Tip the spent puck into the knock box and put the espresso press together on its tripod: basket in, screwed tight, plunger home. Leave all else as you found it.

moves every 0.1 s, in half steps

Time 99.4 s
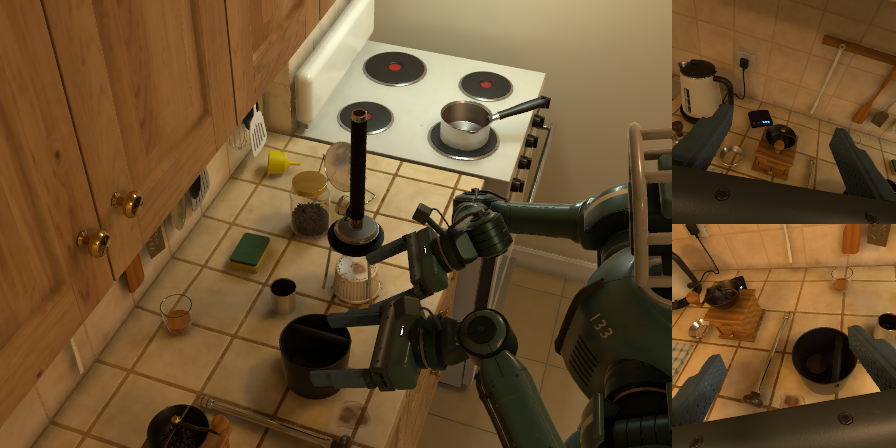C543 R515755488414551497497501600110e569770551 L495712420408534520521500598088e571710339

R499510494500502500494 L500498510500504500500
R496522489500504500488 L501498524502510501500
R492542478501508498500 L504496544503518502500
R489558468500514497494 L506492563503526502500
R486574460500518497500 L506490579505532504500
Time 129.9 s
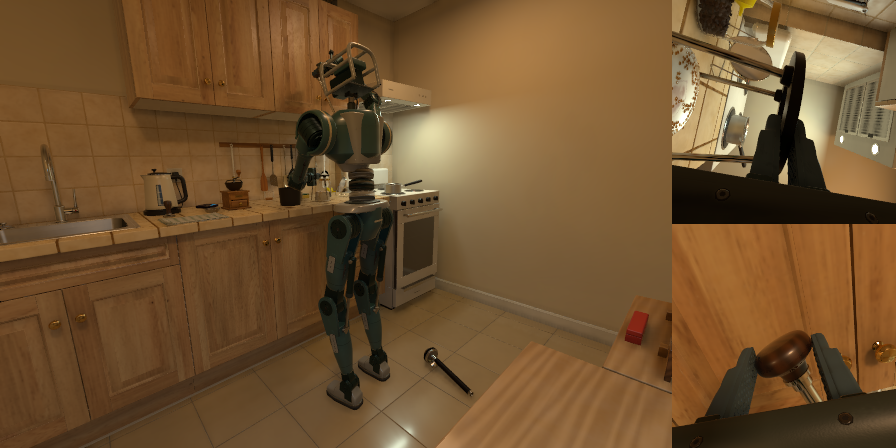C511 R472365750442507581581500558049e555417704 L472521742540500592500400500008e453520616

L498506500
L498506500
L500506500
L500506498
L500506498
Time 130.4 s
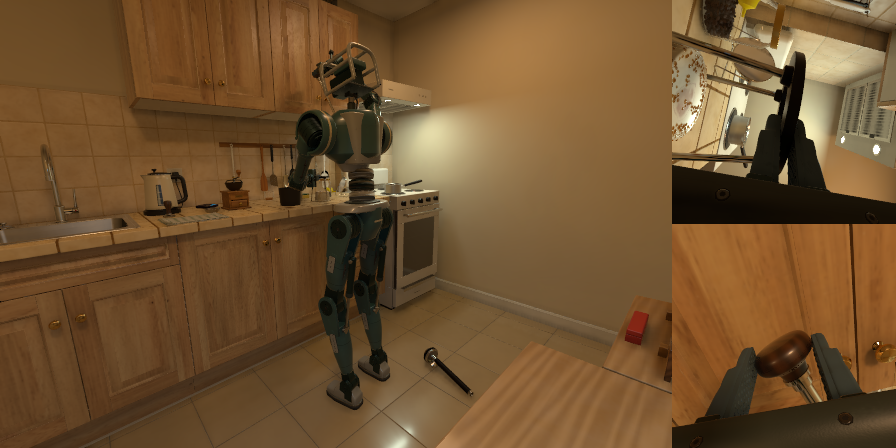C511 R472365750442507581581500558049e555417704 L472523742539500592500400500008e454521616

L500506500
L500500500
hold
hold
hold
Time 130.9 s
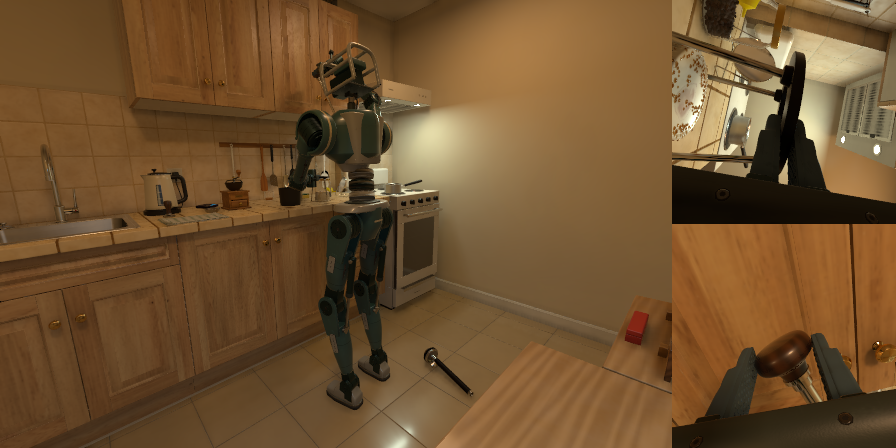C511 R472365750442507581581500558049e555417704 L472523742539500592500400500008e454521616

hold
hold
hold
hold
hold
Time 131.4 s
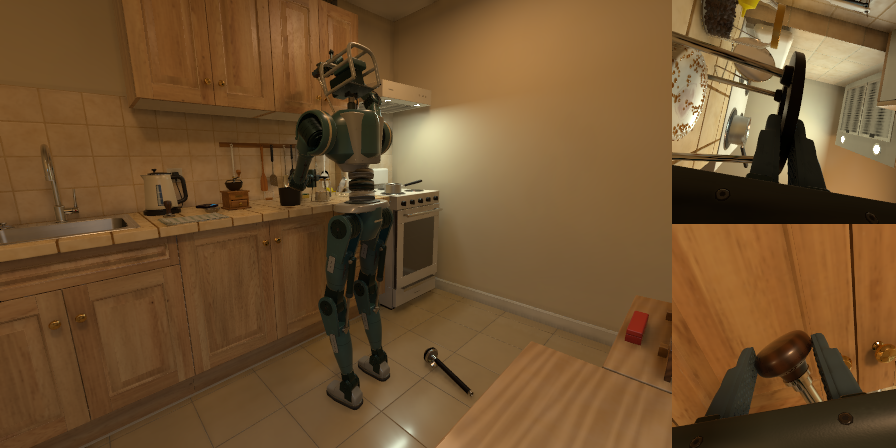C511 R472364750442507581581500558049e555417704 L472523742540499592500400500008e455521616

hold
hold
hold
hold
hold
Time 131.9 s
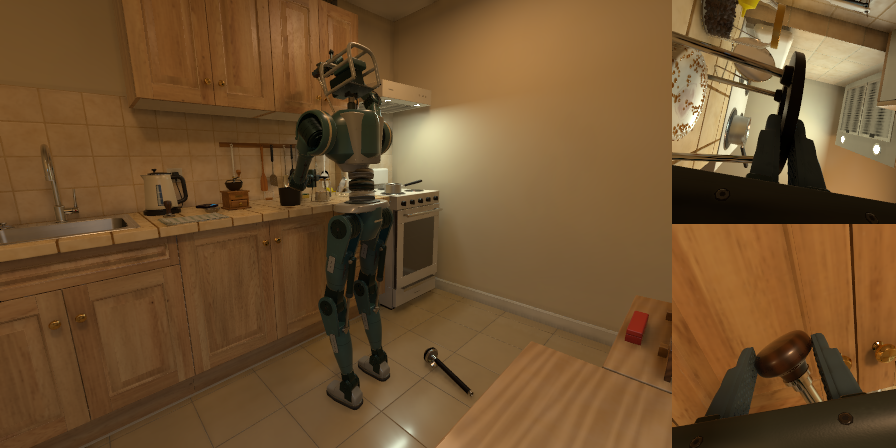C511 R472364750442507581581500558049e555417704 L472523742540499592500400500008e455521616

hold
hold
hold
L500500500500500500538
hold
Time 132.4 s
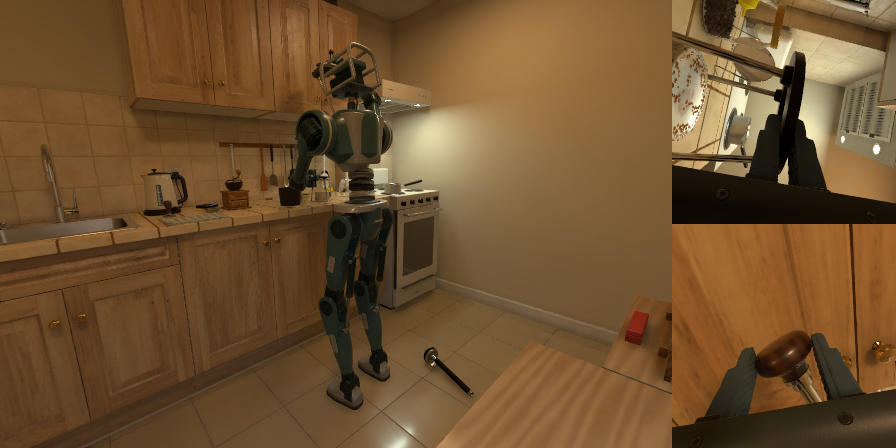C511 R472364750442507581581500558049e555417704 L472523742540500592500400500014e454521616

hold
hold
hold
hold
hold
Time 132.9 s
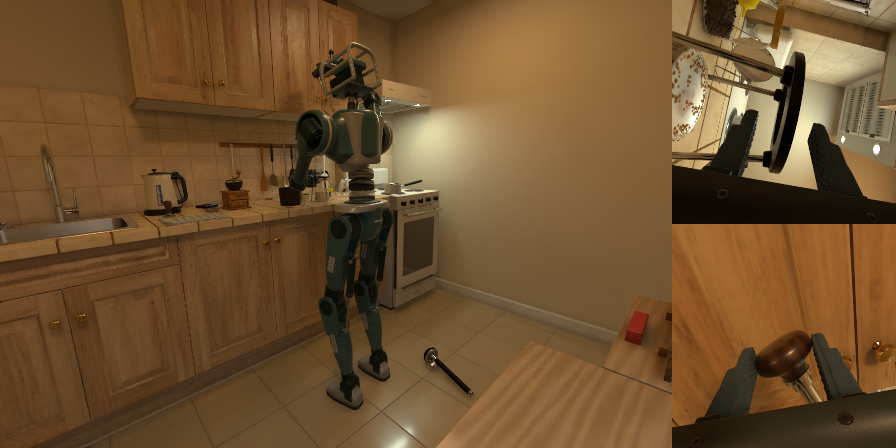C511 R472364750442507581581500558049e555417704 L472523742540500592500400500046e455521616

L500498498
L499496494
L494494487
L491492480
L490490472
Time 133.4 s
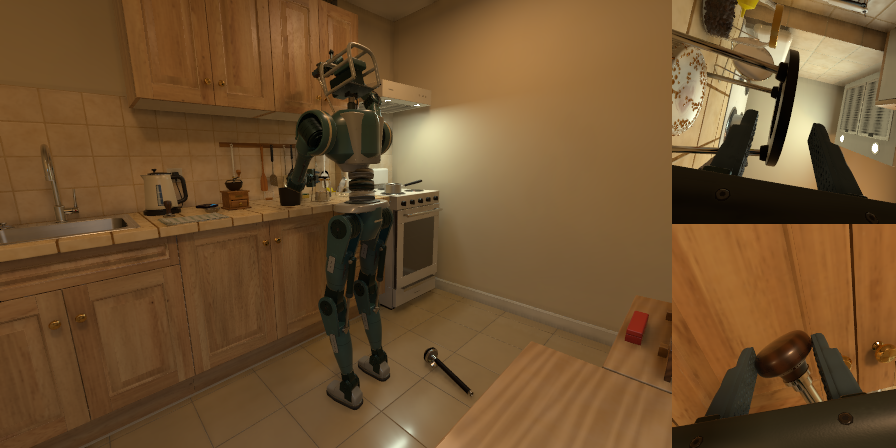C511 R472364750442507581581500559049e555417704 L471522739539500592500400500046e451522614

L488488462
L486492447498500502500
L486498437495502503503
L483504426493502507500
L479512416488500512503e402466428
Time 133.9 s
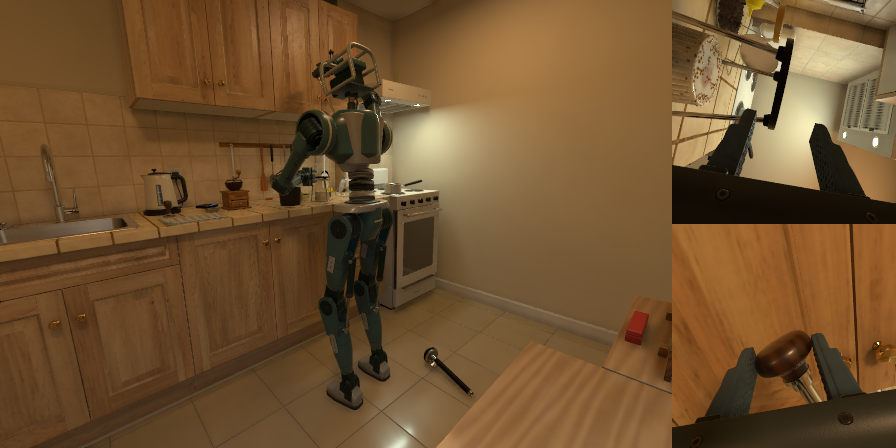C511 R472364750442507581581500559049e555417704 L467521724540504592503400503049e434523600

L474520409486500514500e411462425
L472524408483502516500e441482422
R500500498 L472528408481502517500e466502420
R501504496500498500500 L468532406479500519500e473502415
R497512491500496502500 L465536401478500521504e471492414
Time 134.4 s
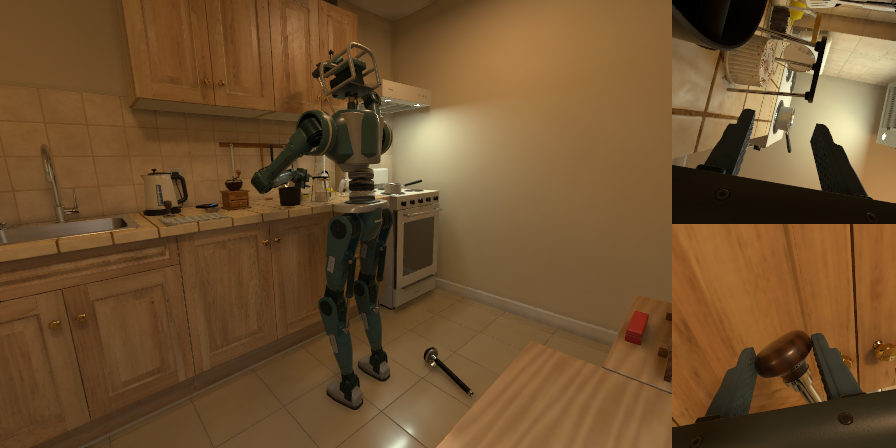C511 R472365749441507581581500559049e555417704 L459528699537525589518404520052e419519577

R496520487499496504500 L463538399478500521500e471482412
R493530483499494506500 L461540401476500521500e475474415
R491538478499490508500 L461540401476500521500e479468418
R492548474499488508500 L461542399478500521503e483466418
R490552472499486508500 L461544399478500521500e487464419
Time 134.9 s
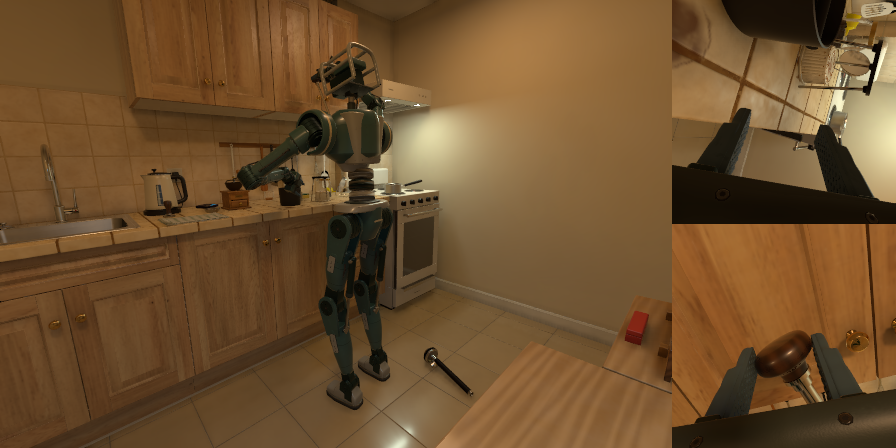C511 R470374744435504576576506565049e562423709 L449539671530549582535415539059e413512554

R489552470499486508500 L461542399476500523500e492460422
R489552470497486508500 L461542399476500523500e496456424
R489552470496486510500 L461542399476500521504
R489554470498486510500 L460542396476500521500
R489552470499488508500 L461538399478500521500
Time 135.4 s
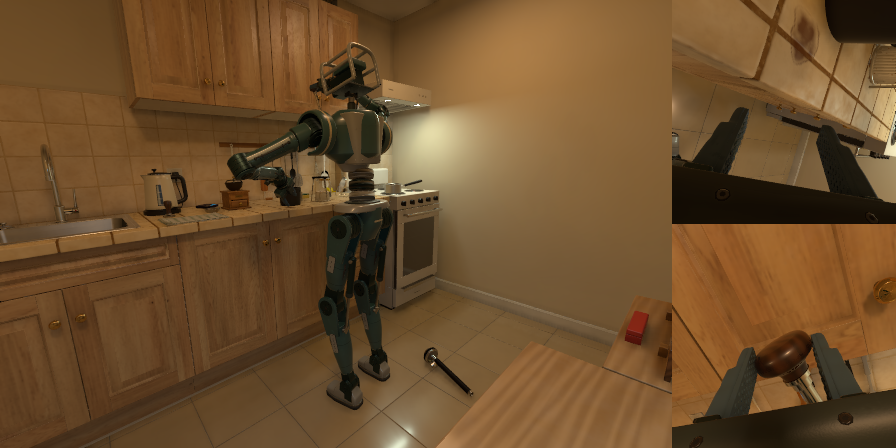C511 R467389736425499566566514574049e569433714 L438550643517570569550433555063e412500533

R491554470499488508500 L461538399478500521500
R491552468498486510500 L462536397477500519503
R491552470498486510500 L462536397476500521500
R489552470499486508500 L462536397478500521500
R489554470499486508500 L464534395479500519500
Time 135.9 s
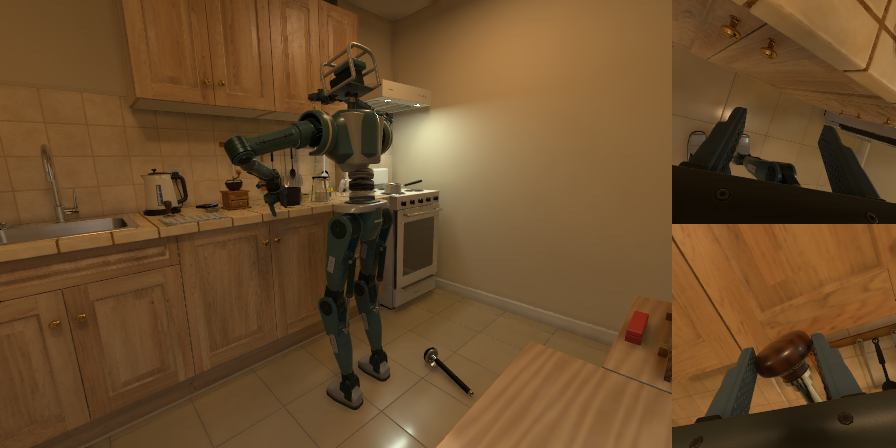C511 R465405727418493556554521582049e574443717 L428560615502585553561457567066e418487516

R489552470496488510500 L464534395477500519500
R491552470496488510500 L462532395476500521500
R491552470499486508500 L462532395478500521500
R491550470499486508500e512522502 L464532395478500521500
R492546472499488508500 L465530401479498519500
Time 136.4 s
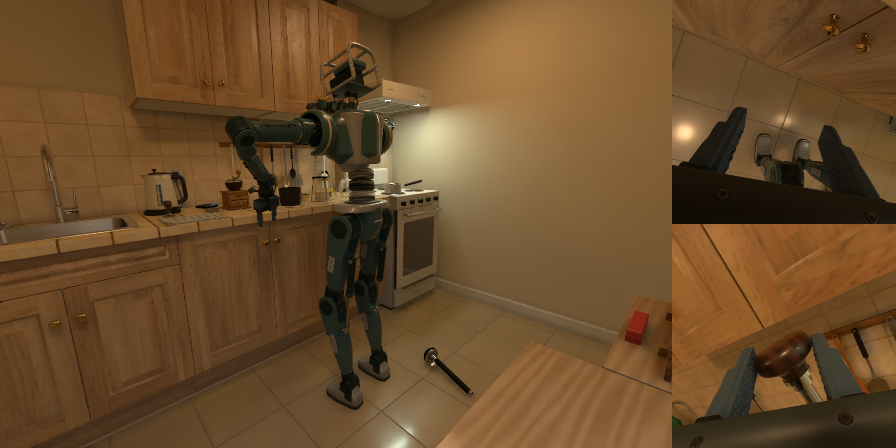C511 R462419719412487546541528587049e577451719 L418568586485593535566483573066e424473506

R493538479499492506500 L468528410481498517500
R494528485499494504500 L475522427484500514500
R496518489499496504500 L483514451489500508500
R499510494500496502500 L491510470493500505500
R500502498500498502500 L496504487497500504500
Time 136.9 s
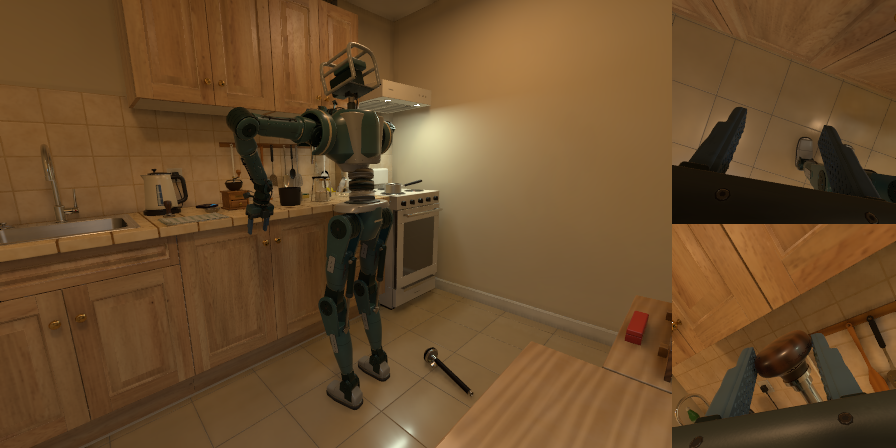C511 R461426715410484540535530589049e578454720 L412574568475594523567500574066e426467504

R500500500
hold
hold
B500500501
B500500505
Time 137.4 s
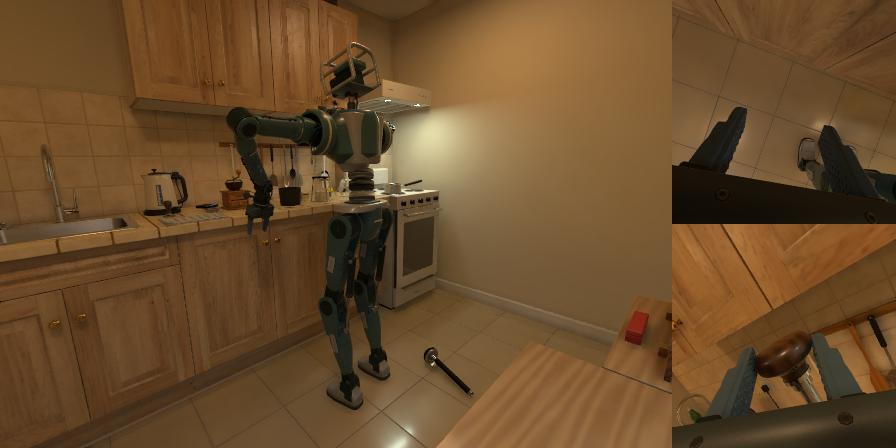C511 R461427715410484540534531589049e578455720 L412574568474594522567501574066e426467504

B500500512
B500500520
B500500528
B500500535
B500500542
